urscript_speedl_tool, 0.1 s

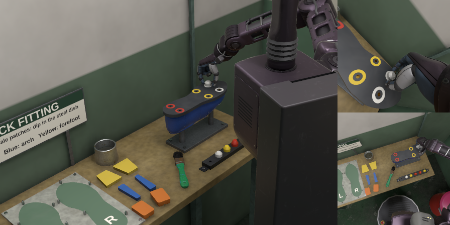R 94 798 1555, 1 100 0, -78 1 62, 19, tips 13 18 104, 12 61 105, 5 37 62, -8 34 55, -18 32 50. Base. Camera 959, -2 50 86, 100 5 0

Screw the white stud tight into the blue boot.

speedl(in_tool([0.001, 0.001, -0.004, 0.02, 0.01, -1.32]), a=5)
rq_move(197)
set_thumb([0.000, 0.000, 0.000])
set_index([0.000, 0.000, 0.000])
set_middle([0.000, 0.000, 0.000])
set_ring([0.000, 0.000, 0.000])
set_little([0.000, 0.000, 0.000])
set_base([0.000, 0.000, 0.00])
